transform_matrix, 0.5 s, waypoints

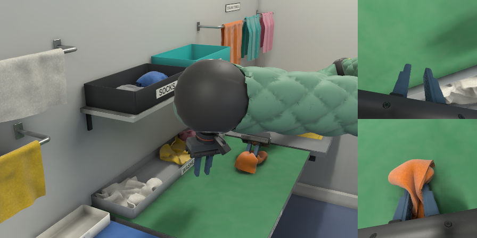R 598 -131 30, 1 71 -70, 100 -1 0, 18. L 648 206 128, 15 -9 -98, 64 77 3, 24. Base. Camera 206 1148 684, 46 -82 -34, -88 -48 -1
right matrix: 0.002 1.000 0.005 0.598 0.705 -0.005 0.710 -0.131 0.710 0.002 -0.705 0.030; gripper: 0.018
left matrix: -0.753 0.640 0.152 0.648 0.635 0.768 -0.087 0.206 -0.173 0.031 -0.984 0.128; gripper: 0.024
base: 0.000 0.000 0.000

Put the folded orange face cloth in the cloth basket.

right matrix: 0.000 1.000 0.006 0.599 0.789 -0.003 0.614 -0.121 0.614 0.005 -0.789 0.021; gripper: 0.015
left matrix: -0.753 0.640 0.153 0.648 0.635 0.768 -0.089 0.207 -0.175 0.030 -0.984 0.127
